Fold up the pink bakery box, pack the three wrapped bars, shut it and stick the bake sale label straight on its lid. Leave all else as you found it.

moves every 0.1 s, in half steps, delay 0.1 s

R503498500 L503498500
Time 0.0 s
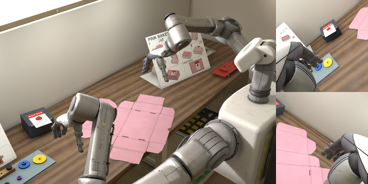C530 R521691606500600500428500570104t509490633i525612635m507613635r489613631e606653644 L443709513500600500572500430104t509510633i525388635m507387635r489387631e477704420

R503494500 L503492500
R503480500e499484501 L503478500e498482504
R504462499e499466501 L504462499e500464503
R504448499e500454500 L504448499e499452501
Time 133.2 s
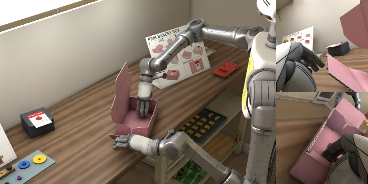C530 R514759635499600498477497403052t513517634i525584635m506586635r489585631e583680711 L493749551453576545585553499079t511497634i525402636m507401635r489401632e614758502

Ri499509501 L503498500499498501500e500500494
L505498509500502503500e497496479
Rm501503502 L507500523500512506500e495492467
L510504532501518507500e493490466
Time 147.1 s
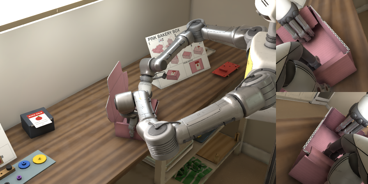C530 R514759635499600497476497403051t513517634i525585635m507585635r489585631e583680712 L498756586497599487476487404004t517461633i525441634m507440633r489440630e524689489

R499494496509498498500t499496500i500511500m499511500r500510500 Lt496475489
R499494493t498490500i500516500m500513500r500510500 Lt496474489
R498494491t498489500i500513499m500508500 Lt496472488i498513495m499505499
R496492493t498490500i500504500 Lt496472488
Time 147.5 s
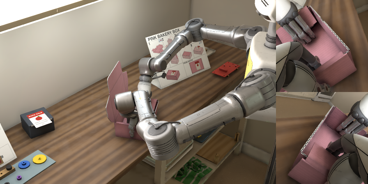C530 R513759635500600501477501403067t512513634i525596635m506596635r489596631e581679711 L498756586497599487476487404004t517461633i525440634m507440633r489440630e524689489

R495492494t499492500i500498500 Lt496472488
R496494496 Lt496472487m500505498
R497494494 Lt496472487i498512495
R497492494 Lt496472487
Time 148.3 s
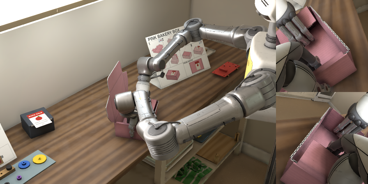C530 R511757633500600501477501403082t510501634i525599635m506599635r489599631e579678709 L498756586497599487476487404004t517461633i525441634m506440634r489440630e524689489

R503448500 Lt495472487
R503428500t500502500 Lt495472487
R506416500t500502500e498448507 Lt495472487
R511414501t500503501 Lt494472487
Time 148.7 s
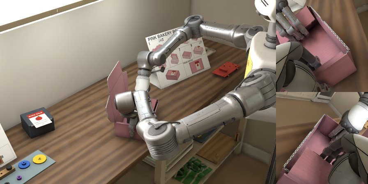C530 R511747633500600501477501403082t511501633i525599635m506599635r489599631e580673711 L498756586497599487476487404004t517461633i525441634m506440634r489440630e524689489

R513420502 Lt494472488i498512496
R514430504 Lt494472488
R513452502 Lt494472487
R507478502t500499499 Lt494472487
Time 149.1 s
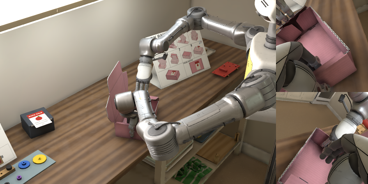C530 R513730633500600501477501403079t511504634i525599635m506599635r489599631e582663713 L498756586497599487476487404004t517461633i525441635m506440634r489440630e524689489

R501494499 Lt494472487
Lt494472487
Lt494472487
Re493488495 Lt493472487r500503498
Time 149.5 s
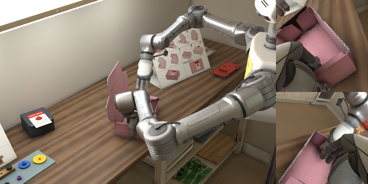C530 R514728633500600501477501403080t511503633i525599635m506599635r489599631e583661714 L498756586497599487476487404004t517461633i525441635m506440634r489441630e524689489

Re489462491 Lt493472487m500504499
Re486450488 Lt493472487
Re488446487 Lt493472487
Re487456485 Lt493472487r500502499
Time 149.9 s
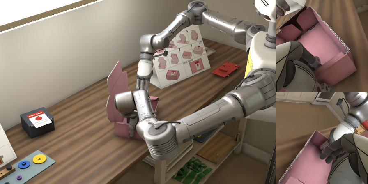C530 R514728633500600501477501403080t511503633i525599635m506599635r489599631e581655713 L498756586497599487476487404004t517461633i525441635m507440634r489441629e524689489

Lt493472487
Lt493472487
Lt492472487
Lt492472487
Lt492472487
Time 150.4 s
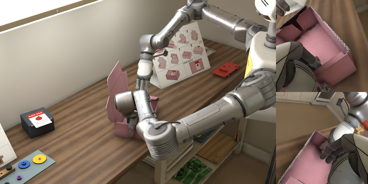C530 R514728633500600501477501403080t511503633i525599635m506599635r489599631e580648711 L498756586497599487476487404004t517461633i525441635m507440634r489440629e524689489

R504498496499506501500t501505500i500496500m500497500r500496500 Lt492472487
R509498486495518507500t501508500i500493500m500494500r500493500 Lt492472487
R514500477492530512500t502511500i500490500m500491500r500490500 Lt492472487
R517498471488534514500t502511501i500489500m500489500r500489500 Lt492472487
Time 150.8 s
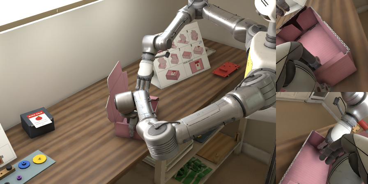C530 R514728632497600499468499405070t512509633i525594635m506595635r489593631e581648712 L498756586497599487476487404004t517461633i525441635m507440634r489440629e524689489

R517498468487532512500t502511501i500489500m500489500r500489500 Lt492472487
R519502467487532512500t502510500i500489500m500489500r500489500 Lt491472487
R519502467488532514500t501509500i500489500m500489500r500489500 Lt491472487
R516502470488534514500t501509500i500489500m500489500r500489500 Lt491472487
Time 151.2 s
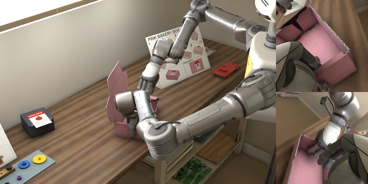C530 R517728625488599493447487416042t514522634i525580635m506581635r489579631e586653716 L498756586497599487476487404004t517461633i525441635m507440634r489440629e524689489

R513500470488534514500t501509500i500489500m500489500r500490500e519606507 Lt491472487
R513500470488534514500t501509500i500496500m500495500r500496500e516604497 Lt491472487
R514500468488534514500t500503500i500495500m500495500r500496500 Lt491472487
R514502468488534514500t500503500m500497500 Lt491472487
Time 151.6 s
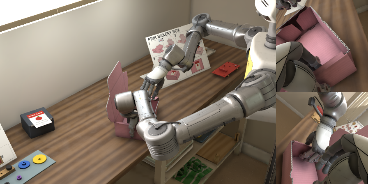C530 R519728618477597489430476433021t516532634i525569635m506570635r489569631e591675718 L498756586497599487476487404004t517461633i525441635m507440634r489440629e524689489

R513504467489534515500t500504499i500497499m500498499 Lt491472487
R512504465489534515500t500499500i500499500m500499500r500500501 Lt491472487
R512506462491534514500t500501500 Lt491472487
R511512458492534515500t500508498i499495499m500497499 Lt491472487m500505498
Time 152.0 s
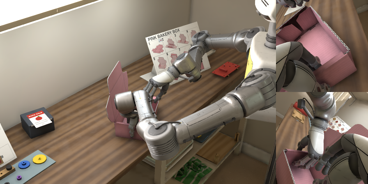C530 R521728611465593488419463454017t516534634i525566635m506567635r489568632e592697712 L498756586497599487476487404004t517461633i525441635m507440634r489440629e524689489

R509514454493534517500t500499500i500501500m500499500r500500499e486600421 Lt491472487
R508518449493534517500t500499500i500501500e483596410 Lt491472487
R507522445493534517500m500501501e485592400 Lt491472487
R506526441495534518500t500499501e489586392 Lt491472487m499504498
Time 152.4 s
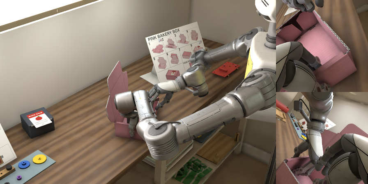C530 R522731602452588493415452477015t516535634i525566635m506566635r489568631e590717697 L498756586497599487476487404004t517461633i525441635m507440634r489440629e524689489

R506526438495534518500e493576388 Lt491472487
R506526438496534517500e496566388 Lt491472487
R506524441496532517500e498552394 Lt491472487m500505498
R505522449496526514500e500540411 Lt491472487
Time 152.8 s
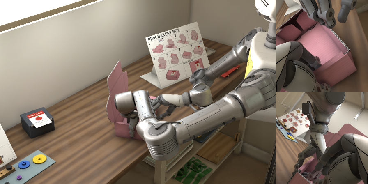C530 R523737589441581502419441500016t516534634i525566635m506566635r489568631e589734674 L498756586497599487476487404004t517461633i525441635m506440634r489440629e524689489

R506516462497520511500e502526434 Lt491472487
R504508483 Lt491472487
R502502496 Lt491472487
R501500501500500500500 Lt491472487
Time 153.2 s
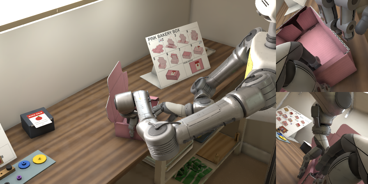C530 R523739583436577508424436510016t516534634i525566635m506566635r489568631e589740659 L498756586497599487476487404004t517461633i525441635m507440634r489440629e524689489

Lt491472487
Re490492504 Lt491472487
Re468474513 Lt491472487
Re449456519 Lt491472487
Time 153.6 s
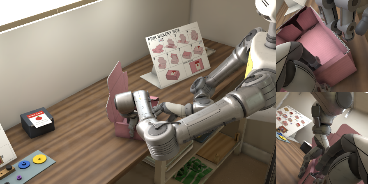C530 R523740583436577508424436510016t516534634i525566635m506566635r489568631e588740659 L498756586497599487476487404004t517461633i525441635m507440634r489440629e524689489

R503498503e442446517 Lt491472487
Re447448513 Lt491472487
Lt491472487
Lt491472487
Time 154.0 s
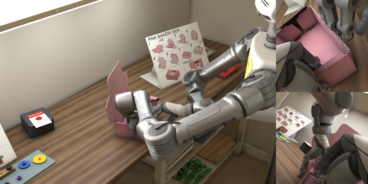C530 R523740583436576508424435510016t516534634i525566635m506566635r489568631e578730663 L498756586497599487476487404004t517461633i525441635m507440634r489440629e524689489

Lt491472487
Lt491472487
Lt491472487m500504499
R499500501 Lt491472487
R478508509e492488512 Lt491472487
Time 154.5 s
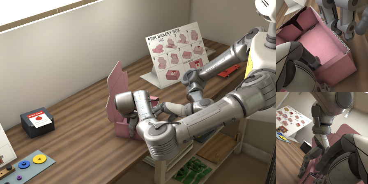C530 R523739583436577508424436510016t516534634i525566635m506566635r489568631e577729663 L498756586497599487476487404004t517461633i525441635m507440634r489440629e524689489

R460514515e491482519 Lt491472487
R460510515 Lt491472487
R470506511499498499500 Lt491472487m499504498
R486506505499498487500 Lt491472487
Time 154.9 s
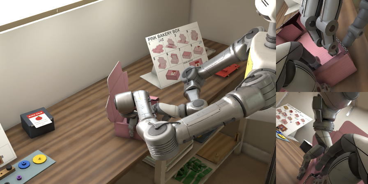C530 R516742585437577508424436510016t516534635i525566635m506566635r489568631e575727665 L498756586497599487476487404004t517461633i525441635m507440634r489440629e524689489

R497506503497500476500 Lt491472487
R501508501496500471500e496496498 Lt491472487m500505498
R503508500496500474500t500502500 Lt491472487
R503510500498500483500 Lt491472487
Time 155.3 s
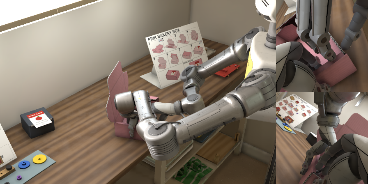C530 R515743585450586506414449511017t516534635i525568635m506566635r489568631e575726665 L498756586497599487476487404004t517461633i525440635m507440634r489440629e524689489

Lt491472487
Rt500499500i500496500 Lt491472487
R500512500502500496500t500499500i500495500 Lt491472487r500502499
Lt491472487
